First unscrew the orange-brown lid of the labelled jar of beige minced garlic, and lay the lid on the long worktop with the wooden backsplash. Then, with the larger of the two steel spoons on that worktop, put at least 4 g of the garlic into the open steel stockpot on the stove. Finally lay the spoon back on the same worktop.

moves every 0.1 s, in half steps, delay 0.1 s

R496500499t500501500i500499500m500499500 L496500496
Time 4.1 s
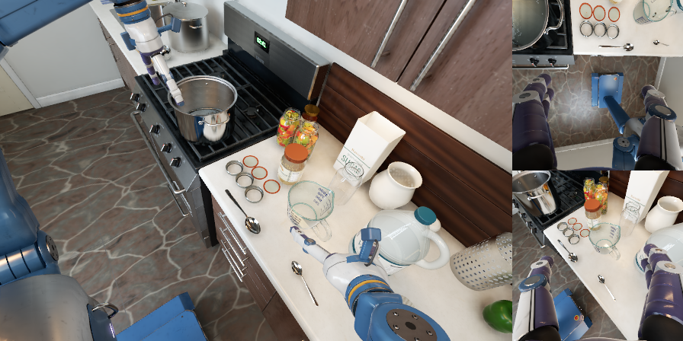C552 R546609296506561579600503491126t500425646i512574647m488574647e475548202 L453586378522597493553482417126t500575645i512426647m488426647e384554321

R496504499500496500500t500505502i500497501m500497501 L501498499
R493514498501492501500t500517505i500487504m500487504 L513504499501502496500t500499500i500501500m500501500
R489534500503482503500t500507502i500495502m500495502 L537516501503506492500t500495502i500504502m500504502
R486556500506470506500t500516503i500487503m500487503 L561526505506510489500t500481505i500515504m500515504
R482578498511458509500t500499499i500500499m500500499 L583536509507514485500t500493503i500506502m500506502
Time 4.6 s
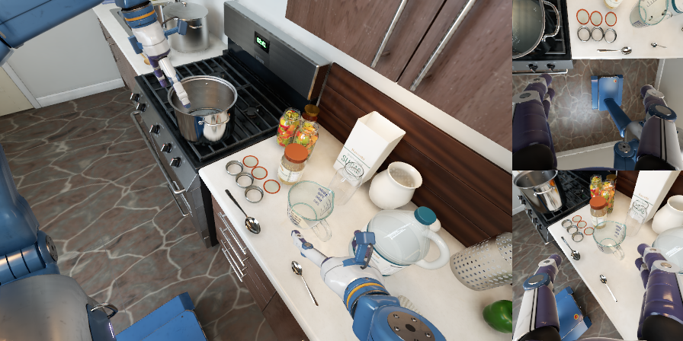C552 R544613296498561579600504500112t500436649i512566649m488566649e478549203 L458587378526596494550482415126t500572647i512428647m488428647e386554321

R479590495515450510500t500510501i500492501m500492501 L599542510510516482500t500480504i500516504m500516504
R478596488524448510500t500487496i500510497m500510497 L604546510510516479500t500500499i500499499m500499499
R476594481531450509500i500509497m500509497 L603548509510514479500t500485501i500511502m500511502
R478582477535458508500 L602550508510512479500t500507497i500495498m500495498
R481568474535466508500 L599552507513512479500t500514495i500490496m500490496
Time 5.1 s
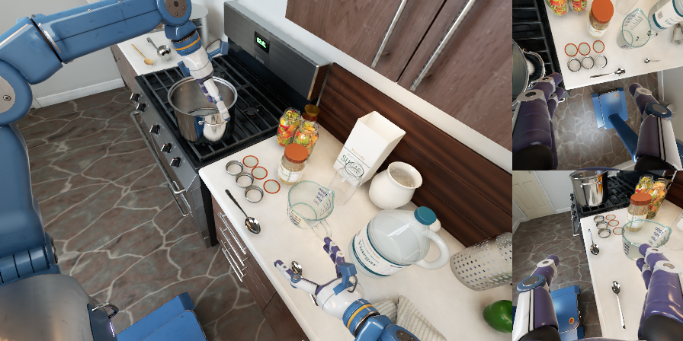C552 R539636294459543580590507542121t500431647i512569648m488569648e501561206 L485598381539592497535482408095t500554650i512442651m488442651e399555323

R485552476528476506500 L597558506513510479500
R490534481521486505500 L597560506513510479500t500510497
R495516489513494502500 L595564506515508478500
L592568506515506478500
L586572506514504480500
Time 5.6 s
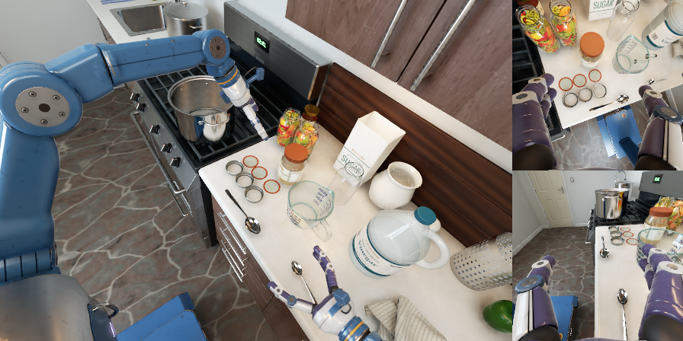C552 R536646290445526580582500557126t500428646i512571647m488571647e515574208 L512614384554584503524488404124t500571645i512430646m488430646e414560325

L583576506516502482500
L578578506516500482500
L566572505516498485500
L548558504513498488500
L531540501509498492500
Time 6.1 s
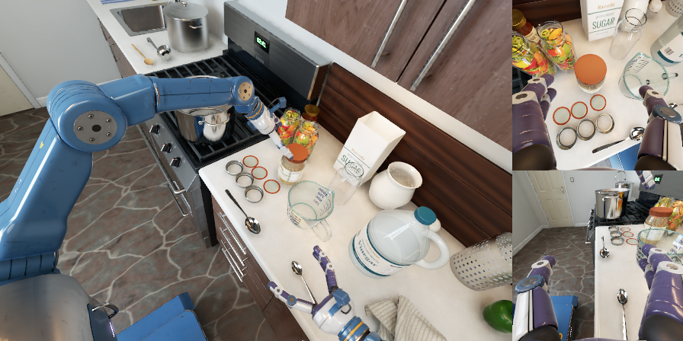C552 R536646290445526580582500557126t500428646i512571647m488571647e515575208 L532632386564576512522498402124t500571645i512430646m488430646e428568326

L513520499506500494500
hold
hold
L494498497
hold
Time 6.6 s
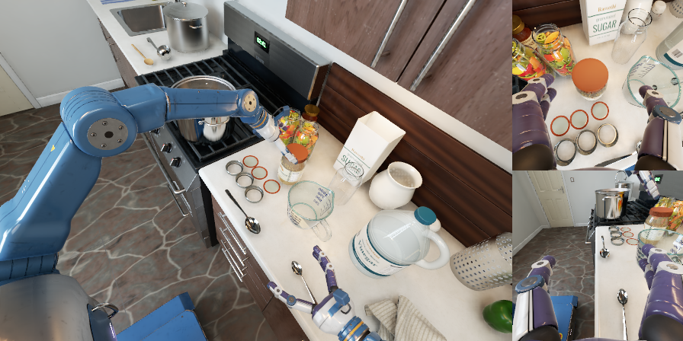C552 R536646290445526580582500557126t500428646i512571647m488571647e515575208 L536636387566573515522500402124t500571645i512430646m488430646e432571326

hold
R497498497
R496496496500498500500 L493496496
hold
hold
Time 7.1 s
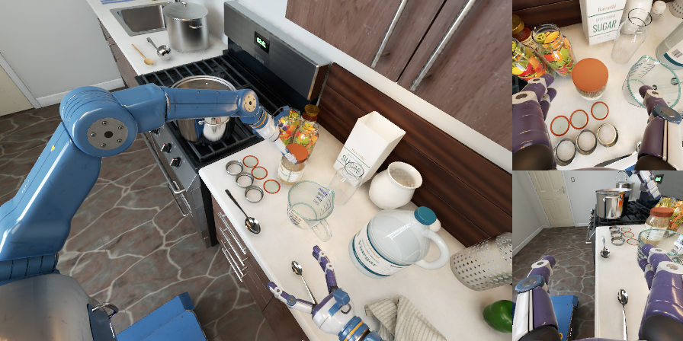C552 R536646290444526579582500557126t500428646i512571647m488571647e515575208 L536636386566573515522500402124t500571645i512430646m488430646e431571326

R497498497 L494498497
hold
L494500497t500497500i500502500m500502500
R497498497 L497506500t500488503i500509503m500509503
L500518503t500496501i500502501m500502501
